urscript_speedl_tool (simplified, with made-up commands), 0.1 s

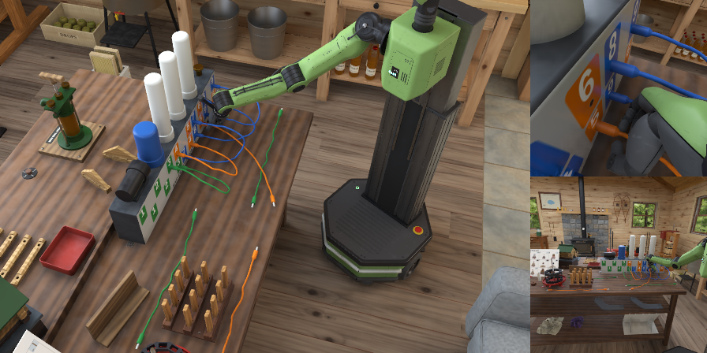R -221 1513 1531, -43 88 -19, 25 32 91, 6, tips 18 31 107, 18 60 107, 6 43 72, -10 39 64. Base. Camera 2345, 0 76 65, 100 0 0

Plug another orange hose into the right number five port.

speedl(in_tool([0.004, 0.000, -0.057, -0.11, 0.03, -0.10]), a=5)
rq_move(223)
set_thumb([0.000, 0.000, 0.000])
set_index([0.000, 0.000, 0.000])
set_middle([0.000, 0.000, 0.000])
set_ring([0.000, 0.000, 0.000])
set_base([0.000, 0.000, 0.00])
